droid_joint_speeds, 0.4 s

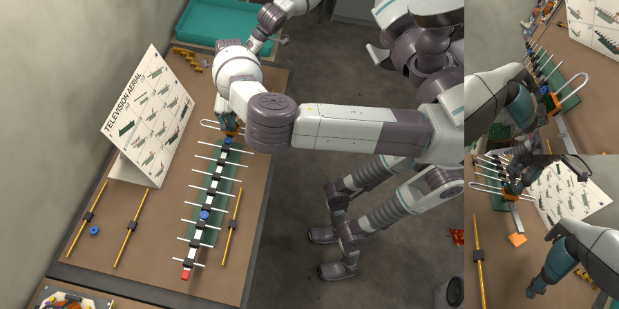R joints 102 98 -99 131 66 -36 16, 495 -414 112, 1 0 -100, 91 41 0, 85, tips 21 -14 152, 21 129 153, 9 54 93. L joints 115 -6 -107 84 93 -115 151, 571 -164 126, -31 14 -94, -38 -93 -1, 4, tips 24 -39 134, 27 -71 136, 9 -56 79. Torso joints 467. Base. Camera 730 688 1119, -11 -58 -80, -99 13 5

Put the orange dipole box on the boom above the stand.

[0.00, 0.00, 0.00, 0.00, 0.00, -0.01, 0.01, 0.28, 0.000, 0.000, 0.000, 0.000, 0.000, 0.000, 0.000, 0.000, 0.000, 0.09, -0.14, -0.20, 0.10, -0.13, -0.02, 0.38, 1.00, 0.000, 0.000, 0.000, 0.000, 0.000, 0.000, 0.000, 0.000, 0.000, -0.001, 0.000, 0.000, 0.000]
